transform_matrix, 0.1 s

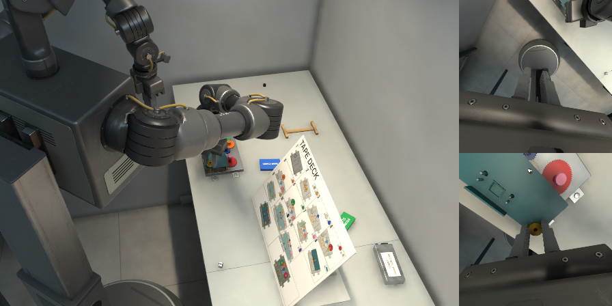R 468 -143 57, 0 0 -100, 11 -99 0, 22. L 372 6 314, 0 0 -100, -34 -94 0, 19. Base. Camera -451 -736 1231, 61 34 -72, 50 -87 1
right matrix: 0.994 0.110 0.005 0.468 0.110 -0.994 -0.001 -0.143 0.004 0.001 -1.000 0.057; gripper: 0.022
left matrix: 0.941 -0.339 -0.003 0.372 -0.339 -0.941 0.002 0.006 -0.004 0.000 -1.000 0.314; gripper: 0.019
base: 0.000 0.000 0.000

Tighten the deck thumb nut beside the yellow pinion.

right matrix: 0.993 0.118 0.004 0.467 0.118 -0.993 -0.001 -0.145 0.004 0.001 -1.000 0.057; gripper: 0.033
left matrix: 0.941 -0.339 -0.003 0.371 -0.339 -0.941 0.002 0.005 -0.003 -0.001 -1.000 0.314
